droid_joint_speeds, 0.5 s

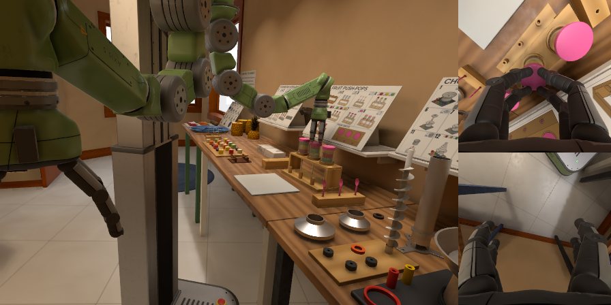R joints 92 -17 79 55 112 158 -25, 64 -604 237, 1 0 -100, 71 70 1, 126, tips 18 -74 147, 18 74 147, -18 74 147, -18 -74 147. L joints 27 12 37 67 114 155 -18, 502 414 201, 1 1 -100, 25 97 1, 6, tips 19 11 145, 18 -10 145, -18 -12 145, -18 11 145. Torso joints 790. Base. Camera 317 -829 415, -17 95 -24, 98 19 5

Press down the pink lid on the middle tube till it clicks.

[0.01, 0.01, 0.00, -0.01, 0.00, 0.00, -0.01, 0.00, 0.000, 0.000, 0.000, 0.000, 0.000, 0.000, 0.000, 0.000, 0.000, 0.000, 0.000, 0.000, 0.01, -0.06, 0.20, -0.08, -0.14, 0.16, -0.14, 0.74, 0.000, 0.018, 0.005, 0.000, -0.019, 0.004, 0.000, -0.014, 0.003, 0.000, 0.017, 0.003, -0.001, 0.000, 0.000, 0.000]
